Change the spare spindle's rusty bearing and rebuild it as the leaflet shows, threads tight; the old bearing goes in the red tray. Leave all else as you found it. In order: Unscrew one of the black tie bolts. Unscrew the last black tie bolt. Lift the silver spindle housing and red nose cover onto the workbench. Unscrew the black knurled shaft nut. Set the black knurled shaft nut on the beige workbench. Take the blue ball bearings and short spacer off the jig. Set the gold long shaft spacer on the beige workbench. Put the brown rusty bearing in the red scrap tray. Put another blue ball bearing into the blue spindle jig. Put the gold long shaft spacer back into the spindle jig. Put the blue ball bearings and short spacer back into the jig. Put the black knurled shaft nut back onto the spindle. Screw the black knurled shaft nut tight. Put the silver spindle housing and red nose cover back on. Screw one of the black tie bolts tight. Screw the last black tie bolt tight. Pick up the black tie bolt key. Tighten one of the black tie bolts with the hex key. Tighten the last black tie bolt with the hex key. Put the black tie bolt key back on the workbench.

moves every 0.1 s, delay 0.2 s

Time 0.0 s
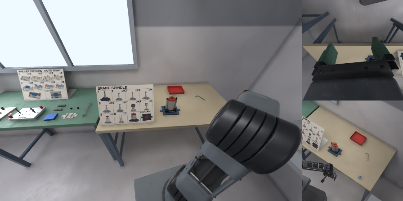C540 R604614332500600500403500476094e543539278 E485540

hold
B500500498
B500500491
B500500481
B500500471
B500500463
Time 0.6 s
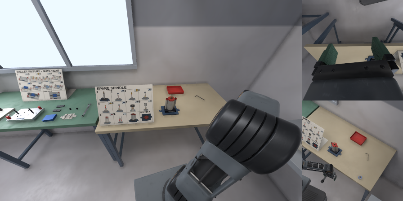C540 R604614332500600500403500476094e543538278 E485540

B500500455
R501500499 B500500447
B500500440
B500500433
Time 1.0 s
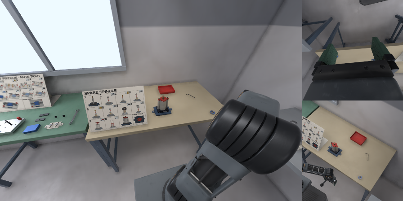C540 R604614332500600500403500476094e543539278 E485540

B500500430
B500500425
B500500421
B500500417
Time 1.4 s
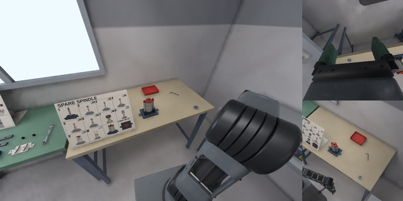C540 R604614331500600500403500476094e543539278 E485540

B500500416
B500500417
B500500417
B500500418
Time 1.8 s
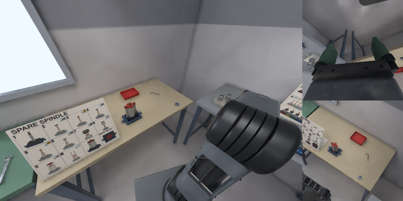C540 R604614331500600500403500476094e542539278 E485540

B500500421
B500500427
B500500431
B500500437
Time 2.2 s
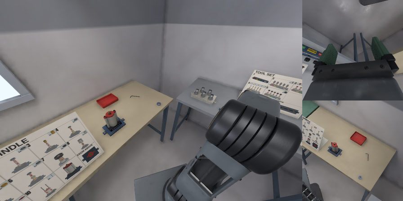C540 R604614331500600500403500476094e542539278 E485540

B500500443
B500500450
B500500458
B500500467
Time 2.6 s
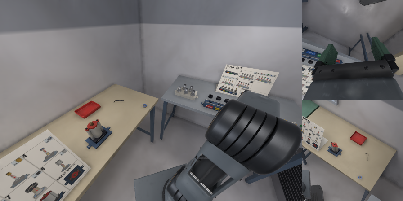C540 R604614331500600500403500476094e543539278 E485540

B500500476
R499500501 B500500485
hold
B504500506
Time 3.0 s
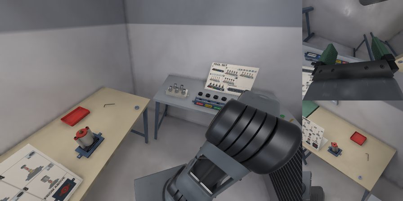C540 R604614331500600500403500476094e543539278 E485540

B511500519
B520501534
R499500502 B527501546
B533502555
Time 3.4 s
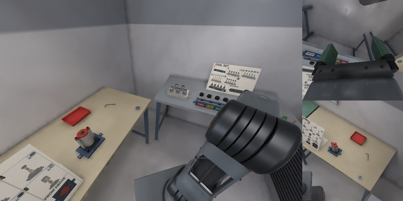C539 R603614332500600500403500476094e543539277 E485540

B538502564
R499500501 B542503571
B545503574
B546503575
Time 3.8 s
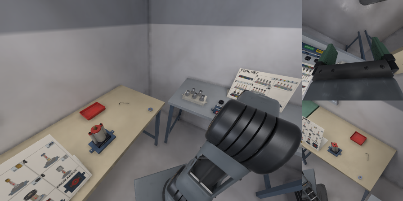C540 R603614332500600500403500476094e543539278 E485540

B546503574
B545503573
B541503566
B536502558
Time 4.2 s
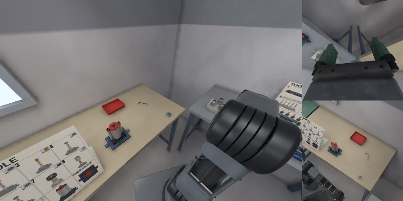C540 R603614332500600500403500476094e544539275 E485540

B530502548
B523501537
R501500499 B516501526
B508501512
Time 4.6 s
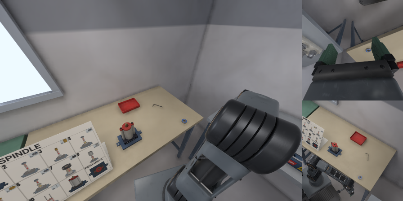C540 R603614332500600500403500476094e544539276 E485540

R501500498
hold
hold
R500500501
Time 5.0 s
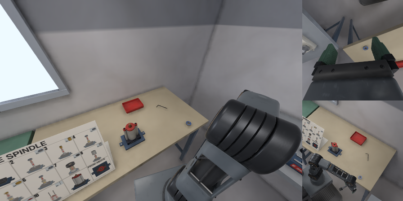C540 R604614332500600500403500476094e543539278 E485540

hold
hold
B500500500
E512509
E536527
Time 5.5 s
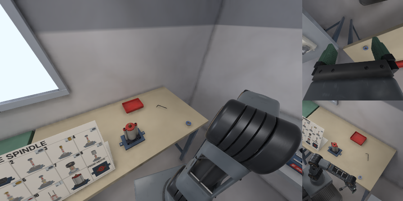C540 R604614332500600500403500476094e543539278 E485540

E562546
E575556
E565548
hold
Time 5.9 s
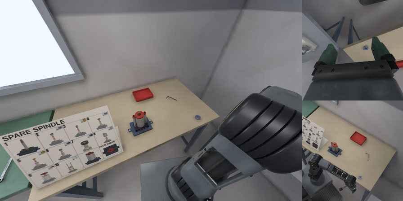C546 R618611316500600500400500491094e550536272 E495546

hold
hold
hold
hold
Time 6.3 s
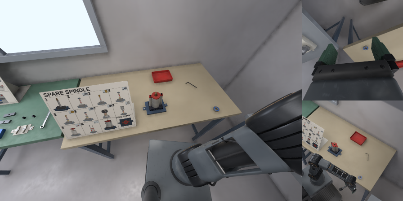C554 R632609295500600500400500509094e557534265 E505554

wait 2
R482500509500512500495
R462500519500525500490
R449499526500532500500
R447499528500534500489
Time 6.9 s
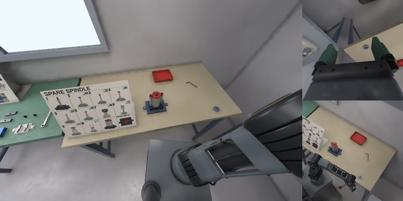C554 R627609297500600500402500521094e555534264 E505554

R447499527500535500500
R446499527500536501494
R445499528501536501500
R445500529501536501494
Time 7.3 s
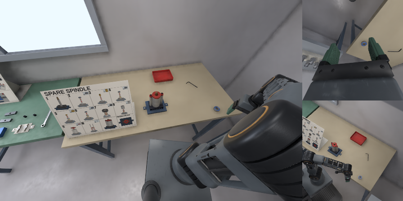C554 R604609309501600500425501566075e543533258 E505554

R445500529500536500500
R445499528500536501495
R446499528501535501500
R445499528501536501494
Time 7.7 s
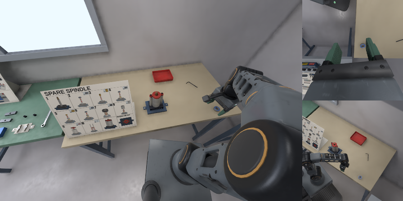C554 R581609321501600499469501595063e540534252 E505554

R445500529501536501500
R445500529500536501495
R445500529500536501500
R444500529501536500494
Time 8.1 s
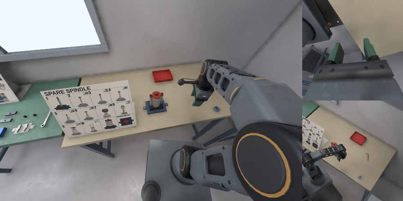C554 R558608333501600500521500598052e544533253 E505554

R444499529501536500500
R446499528501536501495
R450500526501533501500
R455500523501529501500
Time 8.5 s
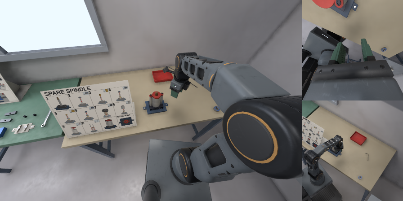C554 R535608345501600500568500574041e545533264 E505554

R472500514500517501500
R490500505500506501500
hold
hold
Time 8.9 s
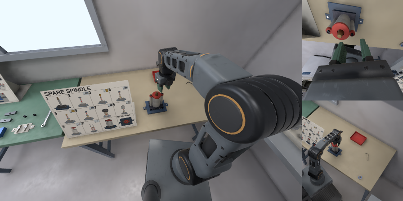C554 R520608353500600499588500547040e542534274 E505554

hold
R500500501
hold
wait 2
R500506501500500500488
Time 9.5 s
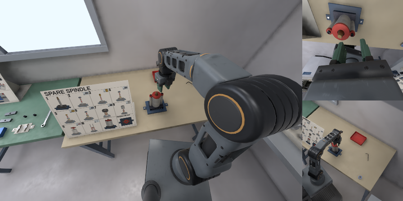C554 R520608353500600500588500547040e541534275 E505554

R499512503500500500477
R498515503
R498516503500500500475
R499516502
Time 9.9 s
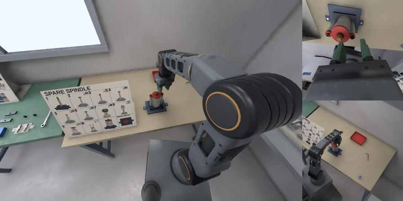C554 R519611354500600500588500547038e541535276 E505554

R499514501
R500513500
R500512499
R500507500
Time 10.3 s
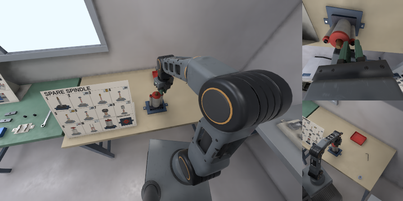C554 R519618355500600500588500547015e540536279 E505554

R500502500
hold
R500500500500500500485
hold
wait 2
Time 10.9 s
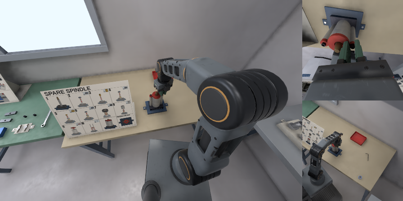C554 R519621355500600500588500547015e540536280 E505554

hold
hold
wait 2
R500499500500477500500
R500499500500454500500
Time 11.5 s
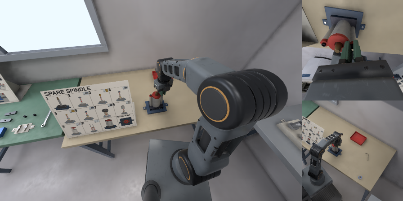C554 R519621355500600500588500547009e540536280 E505554

R501499500500444500500
R501499500500444500500
R501499501500444500500
R501499501500444500500
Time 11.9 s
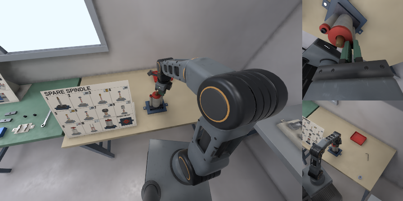C554 R519620354500600500542500591009e540536280 E505554

R501499501500444500500
R501499502500444500500
R501499502500444500500
R501499502500444500500
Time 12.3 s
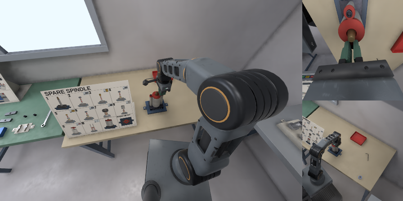C554 R519620354500600500471500596009e540536280 E505554

R501499503501444500500
R500499503501444500500
R500499503501443500500
R500499503500444500500
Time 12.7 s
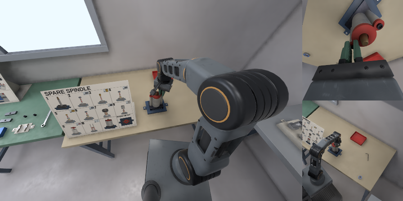C554 R519620354500600500406500533009e540536280 E505554

R500499503500445501500
R499499503501444501500
R499499503501443501500
R499499503501443500500
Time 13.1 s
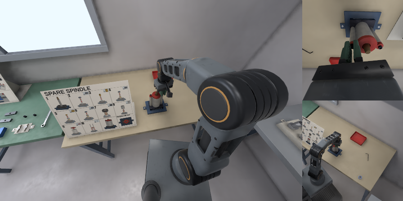C554 R519620354500600499408500462009e540536280 E505554

R499499503501444500500
R499499502501444501500
R498499502500444501500
R498500502500445500500
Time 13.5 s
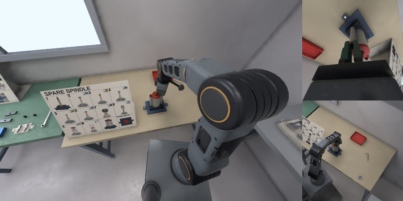C554 R519620354501600499466500406009e540536280 E505554

R498500502501444500500
R498500501500444501500
R498499501500444501500
R499499501500443501510
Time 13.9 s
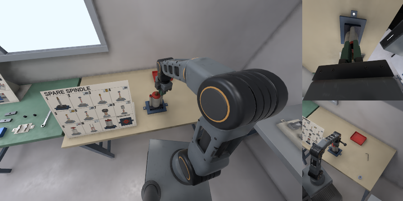C554 R519620355501600500556499417009e539536280 E505554

R499499500500443501506
R499500500500452501500
R499500500500490500500
R499500500500532500500
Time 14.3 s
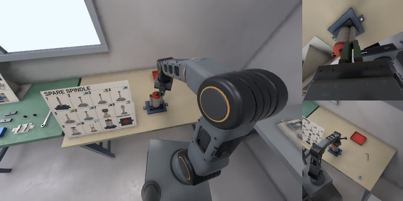C554 R519620355500600500599500485009e540536280 E505554

R500500500501553500500
R501500500501556500500
R500499500500556500500
R500500500500556500500
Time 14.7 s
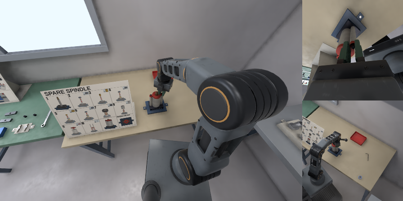C554 R519620355500600500583500444015e540536280 E505554

R500500500500557500500
R500500500500556500500
R500500500500556500500
R500500500500557500500
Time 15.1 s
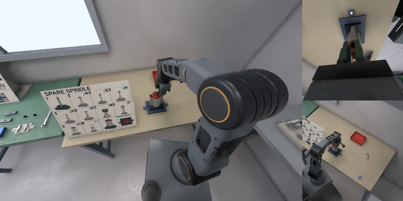C554 R519620355500600500515500401015e540536280 E505554

R500500500500556500500
R500500500500556500500
R500500500500556500500
R500500500500556500500
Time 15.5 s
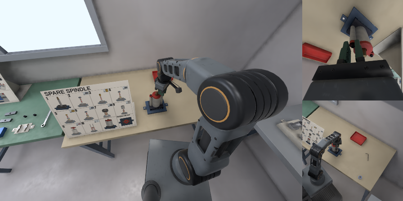C554 R519620355500600500444500417015e540536280 E505554

R500500500500556500500
R500500500500556500500
R500500500500556500500
R500500500500557500500
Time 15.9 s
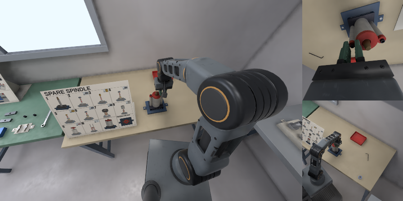C554 R519620355500600500400500495015e540536280 E505554

R500500500500556500500
R501500500500556500500
R501500500500556500500
R500500500500556500500
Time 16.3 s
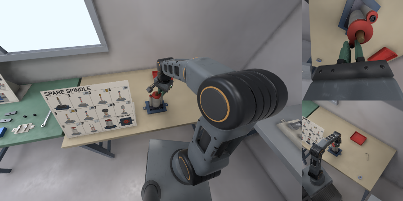C554 R519620355500600500430500571015e540536280 E505554

R500500500500555499500
R500500500500555499500
R500500500501556500500
R500500500501557500485
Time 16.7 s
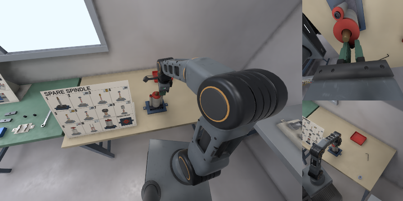C554 R519620355500600500505500600015e540536280 E505554

R500499500500556500500
R500500500500552500500
R500500500500532500500
R500500500500512500500
